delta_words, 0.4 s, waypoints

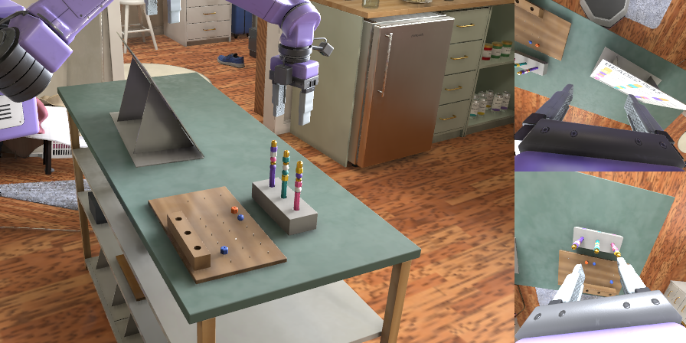R 91 466 1213, 1 100 0, 75 -1 -67, 60. L -222 319 1485, 0 100 0, -63 0 77, 94. Base. Camera 721, 2 45 89, 100 -4 0

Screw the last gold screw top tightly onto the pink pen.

R left 6 up 7 away 8 tipaway 0 L right 1 near 1 B500500500
